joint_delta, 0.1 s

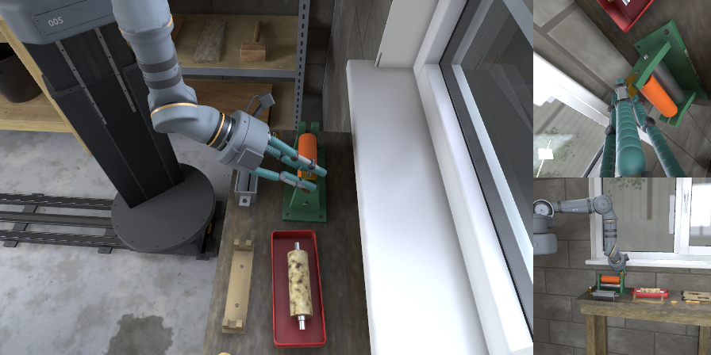R joints -65 78 76 102 97 64 -105, 596 263 138, 50 65 -58, -36 -45 -82, 26. Torso joints 908. Camera 885 -26 702, -49 30 -82, 56 83 -2

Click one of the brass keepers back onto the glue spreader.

R500502495504498500500517
